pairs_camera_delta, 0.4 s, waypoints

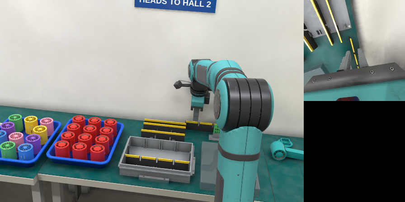R 178 58 1539, -1 76 65, 15 -64 75, 22. Camera 806, 4 -89 -45

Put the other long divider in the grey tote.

position x=-7 y=+36 z=+19 rotation rx=-3.4 ry=-0.2 rz=+0.5
